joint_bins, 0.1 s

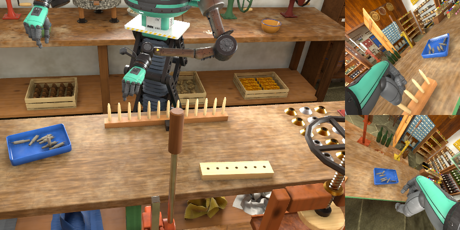R joints 36 57 -21 115 55 -83 25, 492 -278 327, 0 1 -100, 99 14 0, 19, tips 15 23 125, 15 70 125, 6 44 74, -10 41 66, -21 39 59. L joints 33 39 -70 116 -11 -71 82, 455 62 138, 33 -7 -94, -94 -4 -33, 0, tips 21 -44 81, 17 -48 125, 6 -44 74, -10 -41 67, -22 -38 60. Torso joints 385. Base. Camera 1485 614 913, -77 -25 -59, -35 93 6

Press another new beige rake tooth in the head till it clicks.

129 127 128 127 128 128 127 48 128 128 128 128 128 128 128 128 128 128 128 128 128 128 128 127 143 126 138 128 131 134 0 128 128 128 128 128 128 128 128 128 128 128 128 128 128 128 128 128 128 128
